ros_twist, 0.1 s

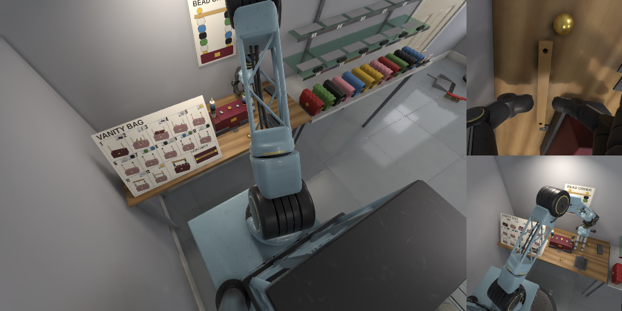R 694 -276 41, -9 16 -98, -98 -18 6, 26, tips 0 -28 157, 30 124 158, 0 22 159, -30 122 158. Camera -1 170 798, 44 -25 -86, -49 -87 0

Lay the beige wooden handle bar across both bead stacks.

twist: {linear: {x: 0.000, y: 0.000, z: 0.000}, angular: {x: 0.00, y: 0.00, z: 0.00}}
gripper: {position: 0.029}
thumb: {thumb_x: 0.000, thumb_y: 0.000, thumb_z: 0.000}
index: {index_x: 0.000, index_y: 0.000, index_z: 0.000}
middle: {middle_x: 0.000, middle_y: 0.000, middle_z: 0.000}
ring: {ring_x: 0.000, ring_y: 0.000, ring_z: 0.000}
